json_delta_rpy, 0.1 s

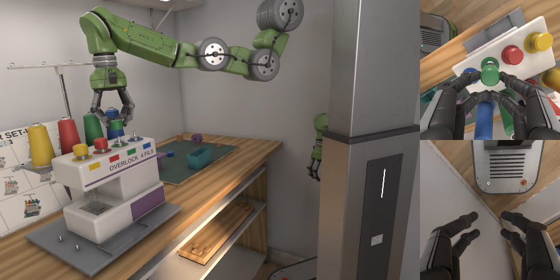R 229 -117 687, 0 0 -100, 0 100 0, 40, tips 18 -28 146, 18 28 147, -18 28 147, -18 -28 147. L 70 737 1089, 0 0 -100, -14 99 0, 27, tips 18 21 146, 18 -21 146, -18 -6 142, -18 5 141. Base. Camera -742 719 1236, 92 -29 -27, -32 -94 -7

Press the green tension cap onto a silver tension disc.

{"left": {"position": {"x": 0.5, "y": -0.3, "z": 0.0}, "grip": 0.09}}
